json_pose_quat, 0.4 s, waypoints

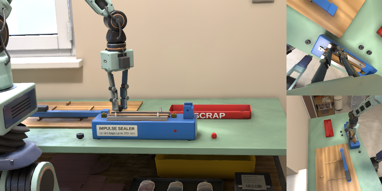R 417 -262 104, 0 1 -100, 73 -68 0, 22. Base. Camera -1110 -613 504, 96 17 -23, 16 -99 -5
{"arm": {"position": [0.417, -0.262, 0.104], "rotation": [0.004, -0.917, -0.399, -0.004], "gripper": 0.022}, "base": [0.000, 0.000, 0.000]}

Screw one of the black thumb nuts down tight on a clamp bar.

{"arm": {"position": [0.417, -0.263, 0.101], "rotation": [0.004, -0.995, -0.097, 0.000], "gripper": 0.014}}
